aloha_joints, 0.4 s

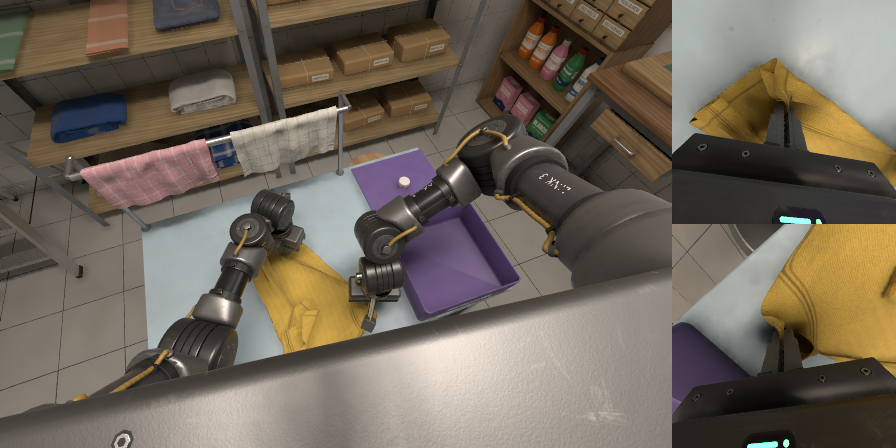R joints 64 16 -123 108 -58 -38 11, 312 -141 26, 3 0 -100, 21 98 1, 3. L joints 20 -9 -23 68 -14 -90 7, 498 45 18, 0 0 -100, -53 -85 0, 3. Torso joints 929. Base. Head -12 60. Camera 115 -14 788, 49 -10 -87, -21 -98 0
[0.352, -0.155, -0.397, 1.196, -0.250, -1.575, 0.114, 0.03, 1.113, 0.280, -2.146, 1.887, -1.008, -0.660, 0.191, 0.03, 0.929, 0.000, 0.000, 0.000, -0.209, 1.047]

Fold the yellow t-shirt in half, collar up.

[0.336, -0.137, -0.427, 1.289, -0.265, -1.611, 0.110, 0.01, 1.113, 0.280, -2.146, 1.888, -1.009, -0.659, 0.191, 0.01, 0.929, 0.000, 0.000, 0.000, -0.212, 1.046]
